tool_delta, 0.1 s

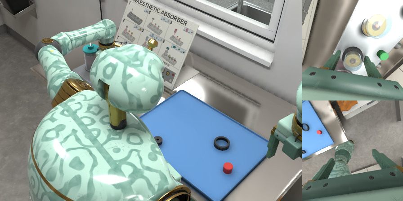R 310 632 491, 0 100 0, 55 0 -84, 110. L -183 929 1265, 0 100 0, -48 0 -88, 68. Base. Camera 993, 0 66 75, 100 0 0

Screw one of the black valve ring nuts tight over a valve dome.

R500500500 L500501500500500486500 B500500500
